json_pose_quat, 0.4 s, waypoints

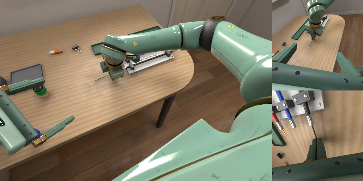R 549 -160 824, 38 2 -92, -92 12 -37, 2. L 400 48 997, 38 -80 -46, -88 -17 -43, 110. Camera 150 -37 1300, 46 -29 -84, -54 -84 0
{"right": {"position": [0.549, -0.160, 0.824], "rotation": [0.152, -0.653, 0.732, -0.120], "gripper": 0.002}, "left": {"position": [0.400, 0.048, 0.997], "rotation": [0.159, 0.582, -0.624, 0.496], "gripper": 0.110}}

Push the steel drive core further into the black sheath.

{"right": {"position": [0.546, -0.189, 0.827], "rotation": [0.153, -0.653, 0.732, -0.120], "gripper": 0.000}, "left": {"position": [0.399, 0.047, 0.997]}}
